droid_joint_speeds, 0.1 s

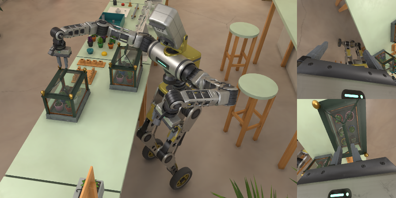R joints 113 46 -106 55 -77 99 -38, 540 -405 319, 0 0 -100, 71 -71 0, 28. L joints -35 117 51 84 -55 100 -162, 419 375 382, 0 -26 -97, 0 -97 26, 110. Torso joints 401. Base. Camera 1031 1018 1315, -48 -58 -66, -79 61 4

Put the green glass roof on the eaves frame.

[0.35, 0.56, 0.06, 0.98, -0.01, 0.24, 0.44, 0.75, -0.01, 0.00, 0.00, -0.01, 0.00, 0.00, -0.01, 0.00, 0.000, 0.000, 0.000, 0.00]
